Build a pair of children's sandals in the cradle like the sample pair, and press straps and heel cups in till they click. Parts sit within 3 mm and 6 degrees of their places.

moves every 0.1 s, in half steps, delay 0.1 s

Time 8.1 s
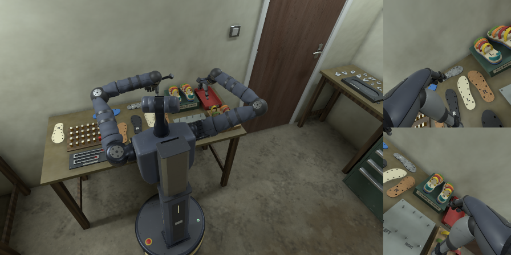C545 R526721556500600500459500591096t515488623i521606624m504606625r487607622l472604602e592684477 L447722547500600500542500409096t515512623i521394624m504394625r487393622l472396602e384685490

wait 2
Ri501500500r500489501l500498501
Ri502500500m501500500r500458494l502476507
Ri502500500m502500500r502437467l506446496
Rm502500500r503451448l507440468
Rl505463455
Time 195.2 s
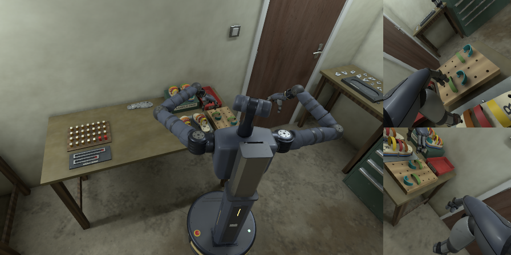C545 R648744552500600500438500578082t515498624i524595625m506595625r490541566l479539559e708721473 L544765571500600500406500466077t515499624i524407625m507407626r490459566l479461560e464727511

L565518534
L544526521
L521534510e520512511
L507528504e504506501
hold
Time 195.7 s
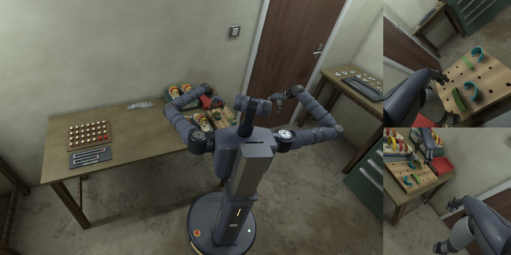C545 R648744552500600500438500578082t515498624i524595625m506595625r490541566l479539559e708720473 L555772576500600500406500466077t515499624i524407625m507407626r490459566l479461560e473729517

hold
hold
L499500499
hold
hold
hold
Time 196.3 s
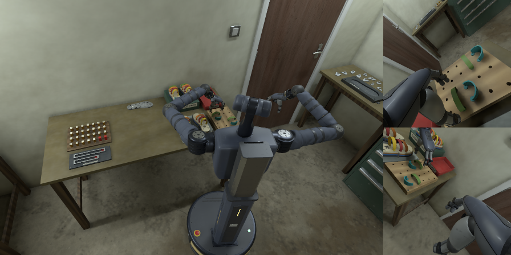C545 R648744552500600500438500578082t515498624i524595625m506595625r490541566l479539559e708720473 L555772576500600500406500466077t515499624i524407625m507407626r490459566l479461560e473729517

hold
L503514497t500498500i499501500m500501500
L508528494499500499500t500493500i499503500m500503499r500500498l500500499
L507536496t500499500i500501500m500501500r500501500l500501500
L503536500t500495500i500504500m500503500r500500499l500500499
L500532500t500501500i500501500m500501500r500500501l500500501
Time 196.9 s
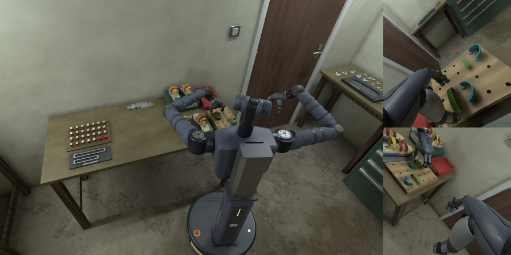C545 R648744552500600500438500578082t515498624i524595625m506595625r490541566l479539559e708720473 L556778575500600500406500466072t515495625i524409625m507409625r490460566l479461559e473733517

L500522500t500501500
L500510500
hold
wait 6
Lt500492500i500508500m500508500
Lt500489500i500512500m500512500
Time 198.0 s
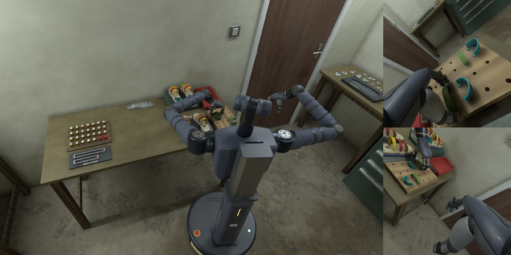C545 R648744552500600500438500578082t515498624i524595625m506595625r490541566l479539559e708720473 L556782575500600500406500466071t515495625i524410625m506410625r490460566l478461560e474734517

Lt500489500i500511500m500512500
Lt500498500i500499500m500499500
Lt500492500i499500500m500500499r500500498l500500498
Lt501487500i499502500m500502499r500500497l501500497
L500486500t501488499i499505499m500505499r500500497
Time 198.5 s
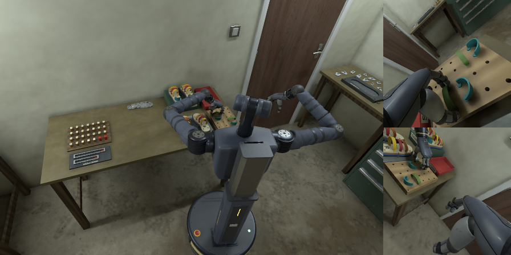C545 R648744552500600500438500578082t515498624i524595625m506595625r490541566l479539559e708720473 L556782575500600500406500466063t515492625i524415626m507415625r490460565l478461559e474734517

L500462500i500506499m500507499r500500497l501499497
L499438501r500500497
L496424499i500506500r500500497l501499498e493458501
L479426493r500500497l500500498
L456440487
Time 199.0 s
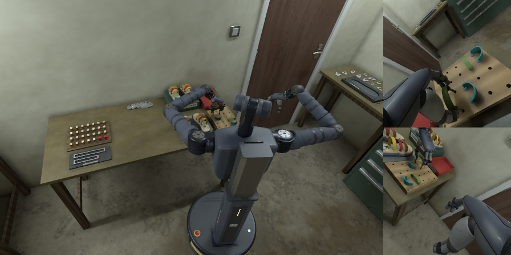C545 R648745552500600500438500578082t515498624i524595625m506595625r490541566l479539559e708722473 L555768575500600500406500466061t515491624i524416625m507415625r490460561l479460555e472727517

L432456481r500499497l500500498
L409472475
L398484472
L397494471r499499499l500499499e436498439
Re500494497 L397500471e440498438
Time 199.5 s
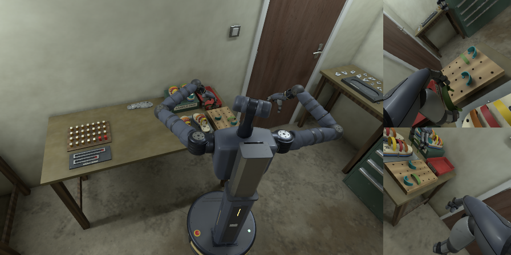C545 R648744552500600500438500578082t515498624i524595625m506595625r490541566l479539559e708721473 L534760569501600500406501466061t515491624i524416625m507415625r490459557l479460552e456725504

L397500471e446500438
L397506471r500499499l500499499e452506438
L397506474e456500437
L402516474
L415526478
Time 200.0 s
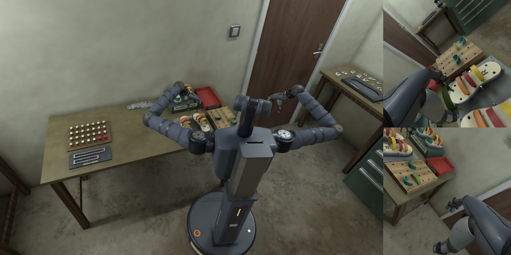C545 R648744552500600500438500578082t515498624i524595625m506595625r490541566l479539559e708721473 L506761562501600500406501466061t515491624i524416625m507415625r490458556l478458551e443726487

L439538482
L469544492
L490536499
L499518501500498500500
L500504500
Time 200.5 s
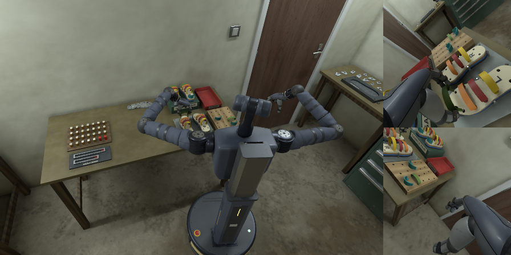C545 R648744552500600500438500578082t515498624i524595625m506595625r490541566l479539559e708721473 L495770559501600500406501466061t515491624i524416625m507415625r490458556l478458551e441728481

hold
hold
L501502499501502501500
L501504496503502503500
L501508496506502503500
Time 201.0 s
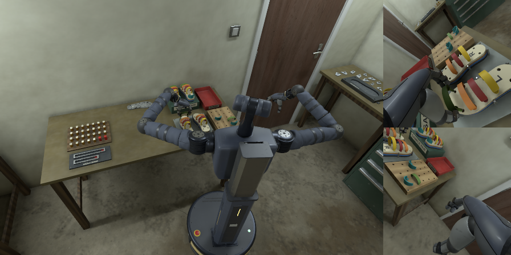C545 R648744552500600500438500578082t515498624i524595625m506595625r490541566l479539559e708721473 L495770559500600501406500466061t515491624i524416625m507415625r490458556l478458551e440728481

L500510497
L500510500
L500510500
L500512500
L500512500
